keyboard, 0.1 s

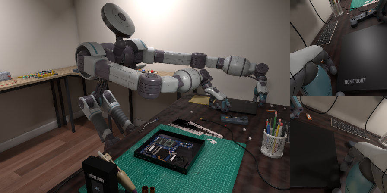R 466 520 1246, 10 99 5, 62 -2 -79, 31, tips 23 22 136, 24 94 138, 9 55 93. L 760 520 1334, -10 99 -2, 10 3 99, 31, tips 23 -22 136, 24 -94 138, 9 -54 93. Base. Camera 1273, -1 31 95, 100 3 0

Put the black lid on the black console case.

R> d3 w1 thumb 0 0 1 L> a2 s1
